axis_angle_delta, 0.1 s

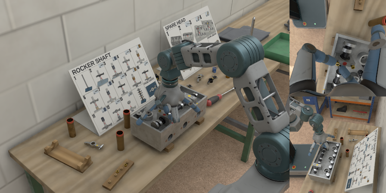R 414 -329 128, 0 0 -100, 72 -70 0, 17, tips 0 -18 128, 119 0 142, 0 18 127, -121 0 140. Base. Camera 34 570 908, 39 -72 -57, -89 -46 -1

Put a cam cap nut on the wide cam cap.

gripper: 1.7; thumb: 0.0 0.0 0.0; index: 0.3 0.0 -0.2; middle: 0.0 -0.1 0.0; ring: -0.2 0.0 -0.2
base: 0.0 0.0 0.0
